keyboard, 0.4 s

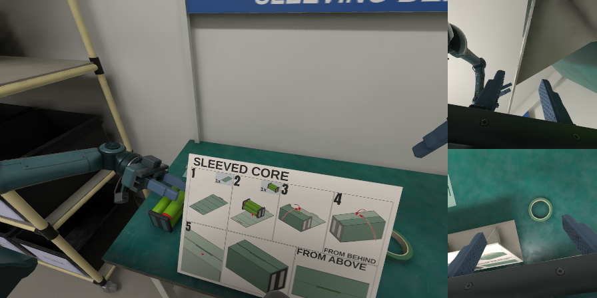R 392 178 229, 10 92 37, 97 0 -25, 110. L -108 339 293, 90 21 -39, 24 51 83, 50. Base. Head 15 36. Camera 1276, 0 59 81, 100 0 0

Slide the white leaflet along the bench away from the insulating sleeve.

L> d36 f8 s16 x3
